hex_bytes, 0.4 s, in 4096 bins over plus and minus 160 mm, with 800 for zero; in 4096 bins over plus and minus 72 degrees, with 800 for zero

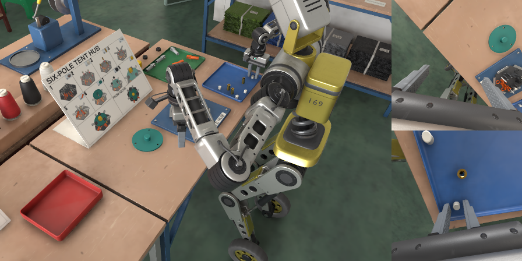R 313 974 1341, 0 100 0, -87 0 50, 26. L -22 757 745, 0 100 0, -14 0 99, 110. Base. Camera 997, 3 71 70, 100 -4 0

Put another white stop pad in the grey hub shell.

7FD801805800800800FEF800800800800800800000800800800
